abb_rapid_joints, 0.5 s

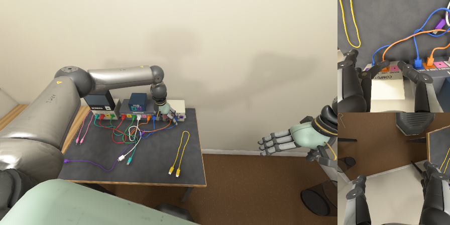R joints 144 58 -140 126 -74 20 59, 424 -332 275, 0 0 -100, 0 100 0, 126, tips 0 -75 145, 23 74 147, 0 74 147, -23 74 147. L joints 86 32 -98 84 -73 -5 51, 599 173 99, 9 -5 -99, 2 100 -5, 17, tips 0 18 144, 23 -83 142, 0 -17 146, -23 -84 142. Torso joints 800. Base. Camera 132 18 703, 64 17 -75, 25 -97 0
T_ROB_R: MoveAbsJ [144.2,57.5,-139.7,125.7,-74.0,20.5,59.0], vmax, fine, tool0;
T_ROB_R: g_MoveTo 126.1;
T_ROB_R: Set_thumb [0.0,-75.3,145.1];
T_ROB_R: Set_index [23.0,73.7,146.7];
T_ROB_R: Set_middle [0.0,73.7,146.7];
T_ROB_R: Set_ring [-23.0,73.7,146.7];
T_ROB_L: MoveAbsJ [85.6,32.2,-98.2,84.2,-73.2,-5.0,50.8], vmax, fine, tool0;
T_ROB_L: g_MoveTo 16.6;
T_ROB_L: Set_thumb [0.0,17.7,143.8];
T_ROB_L: Set_index [23.0,-83.5,142.3];
T_ROB_L: Set_middle [0.0,-16.6,146.5];
T_ROB_L: Set_ring [-23.0,-84.2,141.9];
Set_torso [800.0];
Set_base [0.0,0.0,0.0];

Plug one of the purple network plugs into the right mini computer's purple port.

T_ROB_R: MoveAbsJ [144.2,57.4,-139.7,125.4,-74.0,20.6,58.9], vmax, fine, tool0;
T_ROB_R: Set_index [23.0,73.6,146.8];
T_ROB_R: Set_middle [0.0,73.6,146.8];
T_ROB_R: Set_ring [-23.0,73.6,146.8];
T_ROB_L: MoveAbsJ [86.0,51.3,-101.9,103.3,-72.6,-8.5,35.0], vmax, fine, tool0;
T_ROB_L: g_MoveTo 21.4;
T_ROB_L: Set_thumb [0.0,20.7,144.9];
T_ROB_L: Set_index [23.0,-102.5,129.6];
T_ROB_L: Set_middle [0.0,-18.1,146.6];
T_ROB_L: Set_ring [-23.0,-102.3,129.6];
Set_torso [798.9];
Set_base [0.1,0.1,0.0];
